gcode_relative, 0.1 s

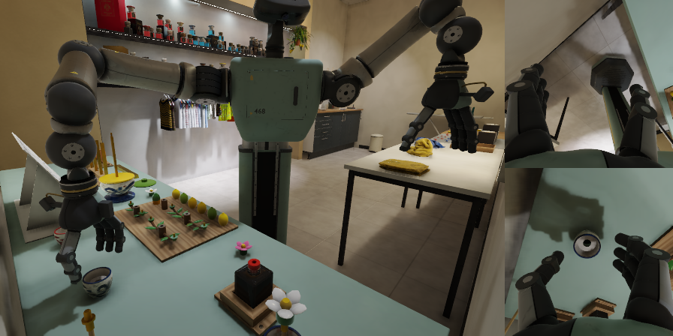R 507 -439 81, -2 1 -100, -98 21 2, 78, tips 0 -49 145, 23 47 147, 0 47 147, -23 47 147. L 433 331 305, 0 0 -100, 0 -100 0, 126, tips 0 76 145, 23 -74 147, 0 -74 147, -23 -74 147. Base. Camera 997 -157 412, -96 9 -27, 9 100 2

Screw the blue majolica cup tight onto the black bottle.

T1 G91 G1 X0.2 Y0.8 Z-11.2 A0.0 B0.0 C0.0 S59.5
T1 M100 (thumb) 0.0 2.0 0.0
T1 M100 (index) 0.0 -3.1 0.0
T1 M100 (middle) 0.0 -3.5 0.0
T1 M100 (ring) 0.0 -3.1 0.0
T2 G91 G1 X0.1 Y0.3 Z-0.2
